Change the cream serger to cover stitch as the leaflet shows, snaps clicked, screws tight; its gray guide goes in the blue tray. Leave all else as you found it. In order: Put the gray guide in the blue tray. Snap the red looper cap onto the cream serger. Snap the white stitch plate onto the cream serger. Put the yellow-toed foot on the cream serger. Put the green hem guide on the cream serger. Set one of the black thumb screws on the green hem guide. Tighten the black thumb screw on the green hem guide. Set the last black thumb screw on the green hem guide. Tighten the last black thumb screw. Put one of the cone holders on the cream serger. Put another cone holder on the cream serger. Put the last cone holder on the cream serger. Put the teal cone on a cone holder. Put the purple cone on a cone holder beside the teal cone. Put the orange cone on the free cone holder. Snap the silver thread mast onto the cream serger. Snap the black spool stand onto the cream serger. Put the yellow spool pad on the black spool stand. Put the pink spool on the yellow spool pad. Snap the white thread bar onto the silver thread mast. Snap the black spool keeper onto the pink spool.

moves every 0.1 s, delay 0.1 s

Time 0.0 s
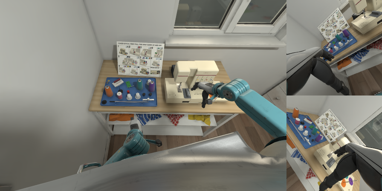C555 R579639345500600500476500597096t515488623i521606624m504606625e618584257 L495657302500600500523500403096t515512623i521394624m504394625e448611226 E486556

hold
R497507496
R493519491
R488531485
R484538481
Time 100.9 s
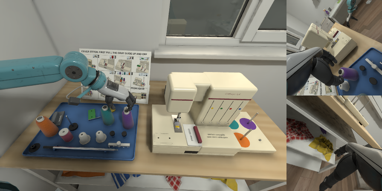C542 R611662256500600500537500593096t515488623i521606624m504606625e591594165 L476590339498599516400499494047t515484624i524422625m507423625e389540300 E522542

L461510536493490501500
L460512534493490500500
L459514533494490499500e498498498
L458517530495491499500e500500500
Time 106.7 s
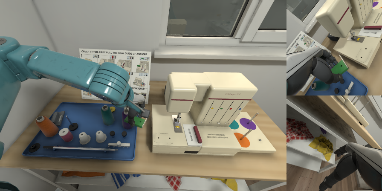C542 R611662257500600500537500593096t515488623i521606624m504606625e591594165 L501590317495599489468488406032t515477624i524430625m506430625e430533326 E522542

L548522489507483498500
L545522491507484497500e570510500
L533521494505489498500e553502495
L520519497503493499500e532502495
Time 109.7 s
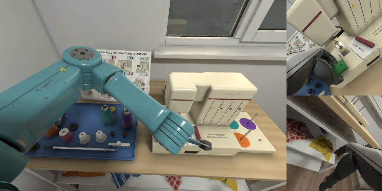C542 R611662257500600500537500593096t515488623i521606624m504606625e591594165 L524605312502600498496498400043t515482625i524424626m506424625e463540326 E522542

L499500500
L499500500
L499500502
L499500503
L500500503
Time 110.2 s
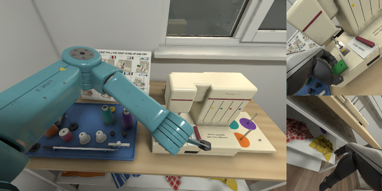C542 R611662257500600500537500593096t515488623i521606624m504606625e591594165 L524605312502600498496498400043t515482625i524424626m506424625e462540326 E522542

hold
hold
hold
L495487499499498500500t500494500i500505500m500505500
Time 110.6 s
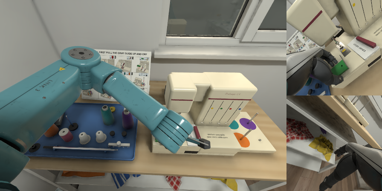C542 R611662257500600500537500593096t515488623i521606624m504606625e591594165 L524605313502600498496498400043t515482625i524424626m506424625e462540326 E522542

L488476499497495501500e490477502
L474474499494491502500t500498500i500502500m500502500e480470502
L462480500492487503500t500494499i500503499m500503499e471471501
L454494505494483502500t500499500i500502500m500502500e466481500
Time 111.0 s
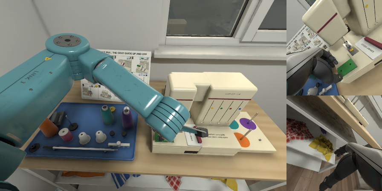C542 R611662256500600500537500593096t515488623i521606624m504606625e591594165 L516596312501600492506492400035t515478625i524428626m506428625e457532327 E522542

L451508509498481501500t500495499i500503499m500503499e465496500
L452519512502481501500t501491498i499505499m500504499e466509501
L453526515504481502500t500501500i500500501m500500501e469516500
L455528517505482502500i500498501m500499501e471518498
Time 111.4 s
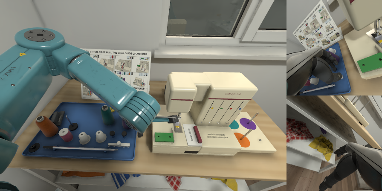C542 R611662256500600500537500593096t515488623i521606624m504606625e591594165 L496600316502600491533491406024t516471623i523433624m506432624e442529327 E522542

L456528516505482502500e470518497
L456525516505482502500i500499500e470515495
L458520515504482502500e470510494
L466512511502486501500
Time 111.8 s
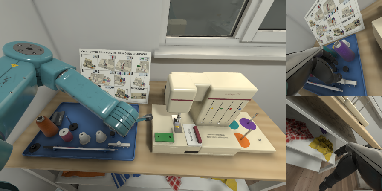C542 R611662257500600500537500593096t515488623i521606624m504606625e591594165 L477612323501600498557498418031t515476624i524430626m506430626e429537325 E522542

L476505508501490501500
L487502504501494501500
hold
L500500500500500500500
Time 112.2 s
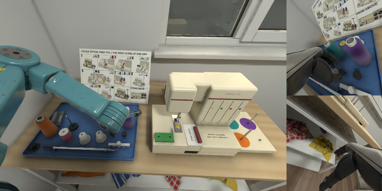C542 R611662257500600500537500593096t515488623i521606624m504606625e591594165 L468614326500600500567500426031t515476624i524430626m506430626e421539323 E522542

hold
hold
L500508500
L500516500
L500519500
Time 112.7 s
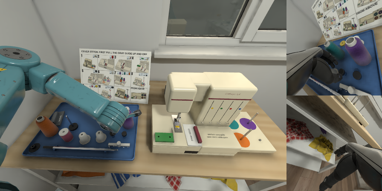C542 R611662257500600500537500593096t515488623i521606624m504606625e591594165 L468616326500600500567500426031t515476624i524430626m506430626e421541323 E522542

L500516500
L500509500
hold
hold
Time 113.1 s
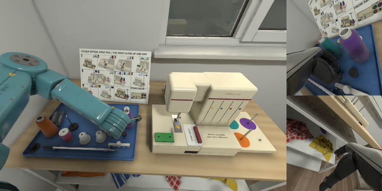C542 R611662256500600500537500593096t515488623i521606624m504606625e591594165 L468622326500600500567500426031t515476624i524430626m506430626e422543323 E522542

L500500500t500498500i500504500m500503500
Lt500495500i500506500m500505500
Li500506500m500505500
Lt500496500i500506500m500506500
Lt500496500i500506500m500506500
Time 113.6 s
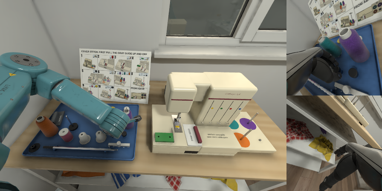C542 R611662256500600500537500593096t515488623i521606624m504606625e591594165 L468622326500600500567500426022t515472624i524436626m506435626e422543323 E522542

Lt500496500i500506500m500506500
Lt500501500i500502499m500501499
Lt501493498i499504498m500503498
Lt501485495i499507497m500506496
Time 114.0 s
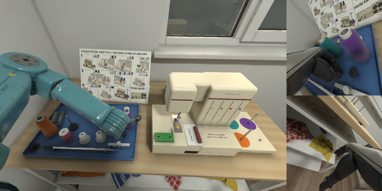C542 R611662256500600500537500593096t515488623i521606624m504606625e591594165 L468622326500600500567500426018t515472625i524440626m506439626e422543323 E522542

Lt502480493i498509497m500509496
hold
Lt502482494i498510497
hold
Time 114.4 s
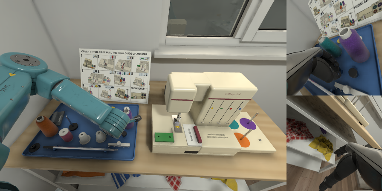C542 R611662256500600500537500593096t515488623i521606624m504606625e591594165 L468622326500600500567500426015t515469624i524440625m507439625e422543323 E522542

hold
L500487500
L502473500500501501500e497482500
L509464499499504502500e505478501
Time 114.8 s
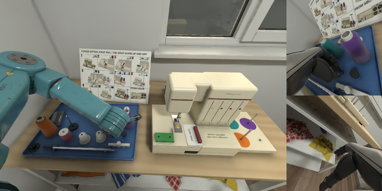C542 R611662256500600500537500593096t515488623i521606624m504606625e591594165 L468616326500600500567500425015t515469624i524440625m507439625e421540323 E522542

L520462497497508503500e513476504
L531464493496509502500e524479506
L540468489497509500500e537475506
L546474486499509498500e544471505
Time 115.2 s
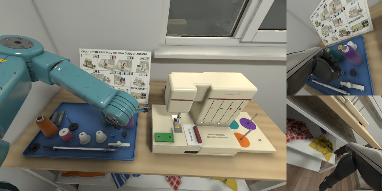C542 R611662257500600500537500593096t515488623i521606624m504606625e591594165 L480601323498600496557498418015t515469624i524440625m507439625e431530325 E522542

L549480485500508497500e550470501
L550486485501506498500e554478498
L552490486501505498500e554485495
L552495486501504499500e556486490
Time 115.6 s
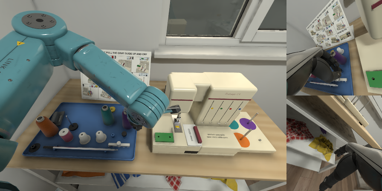C542 R611662257500600500537500593096t515488623i521606624m504606625e591594165 L502595317500600497549498413014t515469624i524440625m507439625e454520325 E522542

L549499488502503500500e552490488
L536505491502502500500
L522511495
L510508498500501499500
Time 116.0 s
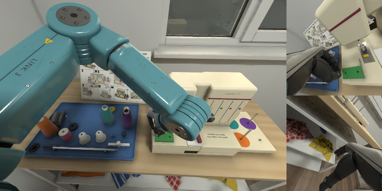C542 R611662256500600500537500593096t515488623i521606624m504606625e591594165 L517596313499600499546500411014t515469624i524440625m507439625e471519321 E522542

hold
hold
hold
L499506500
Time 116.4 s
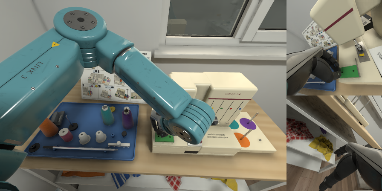C542 R611662256500600500537500593096t515488623i521606624m504606625e591594165 L518597313500600499545499411014t515469624i524440625m507439625e471520321 E522542

L499510500501500499500
L499508500
hold
L500500500
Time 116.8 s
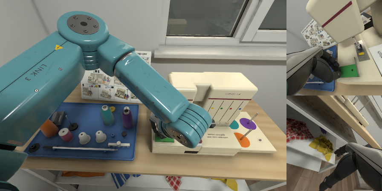C542 R611662256500600500537500593096t515488623i521606624m504606625e591594165 L518600313501600500545500411014t515469624i524440625m507439625e472522321 E522542

hold
L500501500
L500504500
L500507501
L500506501
hold
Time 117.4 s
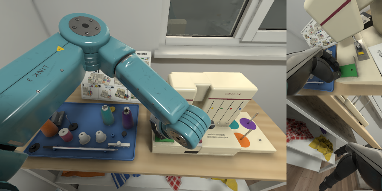C542 R611662256500600500537500593096t515488623i521606624m504606625e591594165 L518602313501600500545500411014t515469624i524440625m507439625e472523321 E522542

hold
L500501500500520500500t503474490i497514495m499513495
L500501500500541500500t504471488i497515494m499514494e477487504
L500501500500550500500t504470488i497516494m499515494
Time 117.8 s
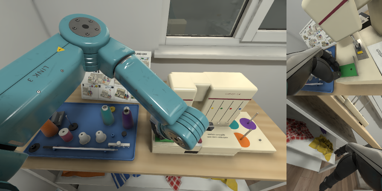C542 R611662256500600500537500593096t515488623i521606624m504606625e591594165 L518602313501600500536500407014t515469624i524440625m507439625e471522322 E522542

L500501500500550500500
L500501500500550500500e457489504
L500501500500551500500t503470487
L500501500500551500500
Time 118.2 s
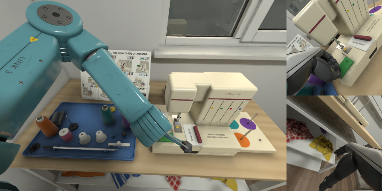C542 R611662257500600500537500593096t515488623i521606624m504606625e591594165 L518602313501600500456500410014t516469624i524441625m507440625e450516324 E522542

L500501500500550500500e451505500
L500501500500550500500e459507498
L500501500500547500500
L500501500500530499500
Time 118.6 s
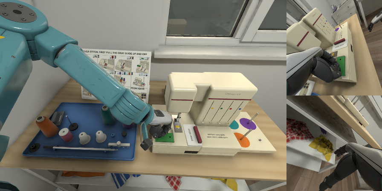C542 R611662257500600500537500593096t515488623i521606624m504606625e591594165 L518602313500600500411500455014t516469624i524440626m507440625e436517323 E522542

L500501500500511499500
hold
hold
Lt501484495i499508497m499508497
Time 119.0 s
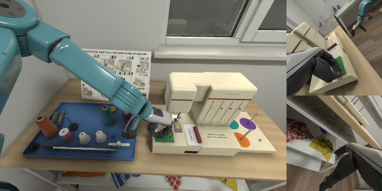C542 R611662257500600500537500593096t515488623i521606624m504606625e591594165 L518602313501600500402501480014t516469624i524440626m507440626e434514322 E522542

Lt500501500i500501500m500501500
Li500499500m500499500
Lt500501500i499498500m500498500
Lt500501500i499498500m500498500
Lt500502500i500497500m500497500
Lt500503500i500497500m500497500
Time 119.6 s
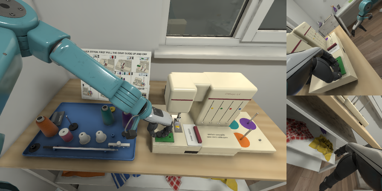C542 R611662257500600500537500593096t515488623i521606624m504606625e591594165 L518602313501600500402501480019t516471624i523437626m507437626e435514322 E522542

hold
Lt499500500i500498500m500498500
Lt500499500
hold
L500502500t500499500
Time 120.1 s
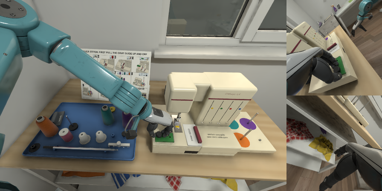C542 R611662257500600500537500593096t515488623i521606624m504606625e591594165 L518602313501600500402501480024t515473624i524434626m507434626e435514322 E522542

L500503500500500501500
Le500502501
hold
hold
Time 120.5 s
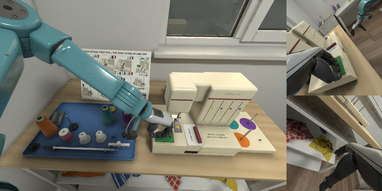C542 R611662257500600500537500593096t515488623i521606624m504606625e591594165 L518603313500600500402500480023t516472624i524434626m507434626e435515323 E522542

L500500499500480500500
L500500499500460500500e506525508
L500500501500451500500
L501499500500451500500
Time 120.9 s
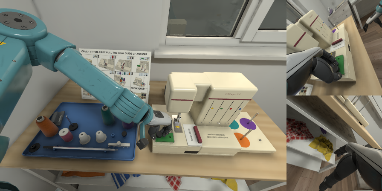C542 R611662257500600500537500593096t515488623i521606624m504606625e591594165 L518603313500600499421499438023t516472624i524434626m507434626e438523325 E522542

L501500499500451500500e545510504
L501500500501451500500
L501500500501451501500e551509497
L501500500501451501500
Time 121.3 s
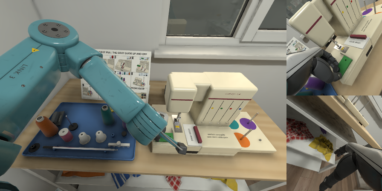C542 R611662256500600500537500593096t515488623i521606624m504606625e591594165 L518603313500600499481499402023t516472624i524434626m507434626e457527326 E522542

L501500500501451501500
L500500499500451501500t500498500i500504499m499504499e534514493
L500501499500451501500t500496500i500506499m499506499e531503491
L501500500500455500500i500505500
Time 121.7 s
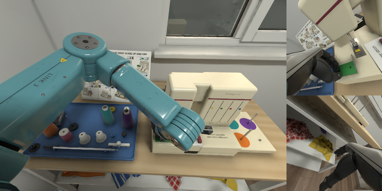C542 R611662257500600500537500593096t515488623i521606624m504606625e591594165 L518603313500600499551499414019t516471624i524437625m506436625e471532323 E522542

L501500500500471500500t499496500i500499500m501500500
L500500499500493500500t500496499i499502499m500503499
L500500499500520500500t502485495i499507497m500509496
L500500500500541500500t503476491i498513496m499514494
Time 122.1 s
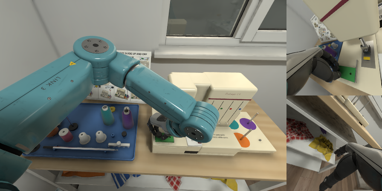C542 R611662257500600500537500593096t515488623i521606624m504606625e591594165 L518603313500600499562499422016t516468624i524437625m507437625e473532322 E522542

L500500500500551500500t502478492i498513496
L500500500500553500500e468485507
L500500500500552499500t502479492
L499500500500552499500t502480493i499510497m499511496e454486505
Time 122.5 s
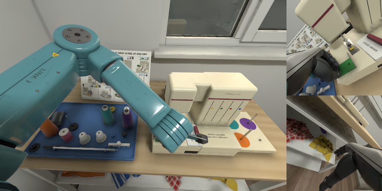C542 R611662256500600500537500593096t515488623i521606624m504606625e591594165 L518603313500600499500499400014t516468624i523439625m506438625e464528325 E522542

L499500500500552500500t501482494i499509497m499510496
L500500500500552500500t501483494m500509496e450489499
L500500500500552500500t501484495i498508498
L500500501500552500500t500486496m500507497e462487494
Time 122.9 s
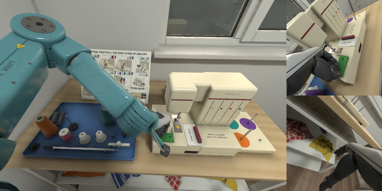C542 R611662257500600500537500593096t515488623i521606624m504606625e591594165 L518603313500600500431499428014t516468624i524439625m506439625e445523326 E522542

L500500500499549500500i499507498e480478491
L500501499499546500500t500488496i499506498
L500500501499533499500t500494498i500503499m500503499
Lt501500500i500499500m501500500
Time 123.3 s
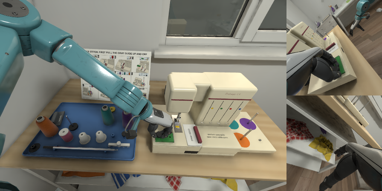C542 R611662257500600500537500593096t515488623i521606624m504606625e591594165 L518603313500600500400500493015t516469624i524439625m506438625e438510321 E522542

L500500500500494500500t500501500i500499500m501499500
L500501499500477501500t500501500i500498500m500498500
L500500500500467500500t500502500i500498500m500498500
L500499501500459500500i500497500m500498500
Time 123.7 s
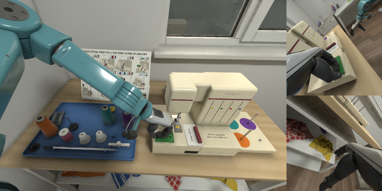C542 R611662256500600500537500593096t515488623i521606624m504606625e591594165 L518603313499600499403499474019t516470624i524437625m507436626e435516323 E522542

L501499500501452500500e522521509
L501500499501448500500
L502500500501447500500e549510505
L501500500501447500500t499500500e554507500
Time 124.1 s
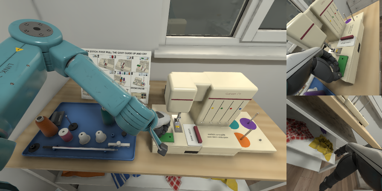C542 R611662256500600500537500593096t515488623i521606624m504606625e591594165 L518603313500600499451499413022t516472624i524434625m507434626e447527326 E522542

L501500499501447500500e554504496
L501500499500448501500
L501500500500448501500t500499500i500501500m500502500e540512493
L500500500500447501500t500495500i500505500m500505500e534511492
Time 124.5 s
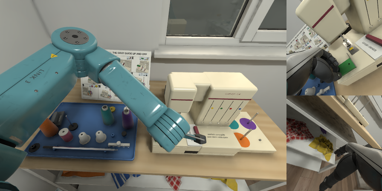C542 R611662256500600500537500593096t515488623i521606624m504606625e591594165 L518603313501600499526499403022t515472624i524435625m507435626e466531324 E522542

L501500499500448501500e530509491
L501501499500463501500t500498500i500501500m500501500
Lt501489497i499504498m499506497
L500500499500512500500t503480492i498509496m499511494
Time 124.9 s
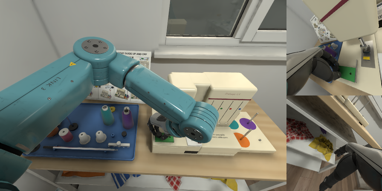C542 R611662257500600500537500593096t515488623i521606624m504606625e591594165 L518603313500600500571500429018t515469625i524437626m507436626e474534322 E522542

L500500500500536500500t503481493
L499500500500549500500t501487496i499507498m500509497e477483506
L499499500500552500500t501484495i499509498m500510497
L500499500500552500500t501480493i498511497m499512496e463484507
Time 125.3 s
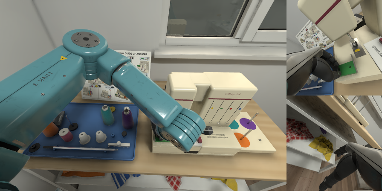C542 R611662256500600500537500593096t515488623i521606624m504606625e591594165 L518603313500600500516500401015t516468624i524438625m507438625e466528324 E522542

L500500500500552499500t501479493e457485505
L500500500500553499500t500480493i498509497m499510495
L500500500500553500500t500482494i499508497m500508496e448491501
L499500500500552500500t500484495i499507498
